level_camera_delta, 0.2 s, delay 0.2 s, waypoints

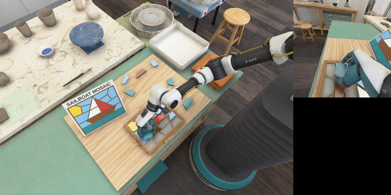R -7 856 269, 18 87 -46, -92 -1 -39, 31, tips 17 15 124, 15 78 126, 7 45 63, -10 43 55, -22 42 51. Base. Camera 924, -1 87 49, 100 1 0

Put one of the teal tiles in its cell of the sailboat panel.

R515507462499467500485t501515498i501485497m500499501r500500500l501500500 B500500500
